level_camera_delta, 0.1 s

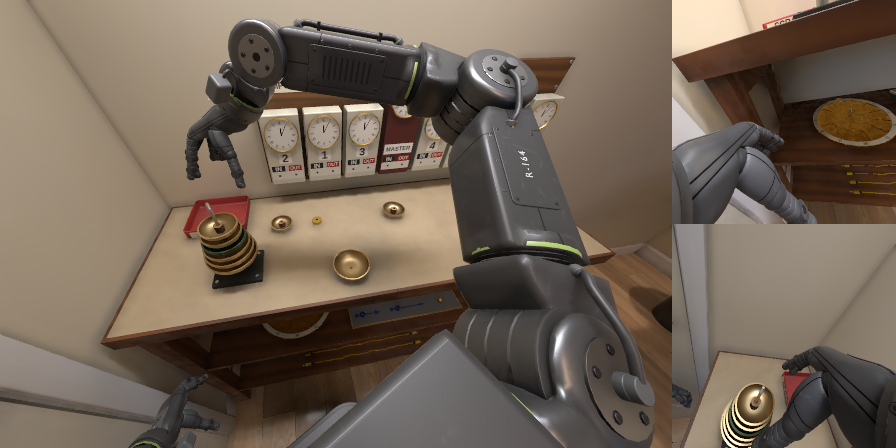R -204 210 328, -9 95 -29, -94 1 33, 81, tips 13 -9 103, 20 87 105, 5 88 105, -8 34 55, -18 33 50. L -273 606 77, 35 90 24, 60 -1 -80, 81, tips 13 10 103, 18 -89 104, 3 -89 105, -11 -90 102, -24 -88 86. Base. Head -33 44. Camera 1311, 0 70 72, 100 0 0

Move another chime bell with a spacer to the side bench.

R472535485499495502500t500500500i500502499m500500500r500500499l501500499 L500500500 B500500500
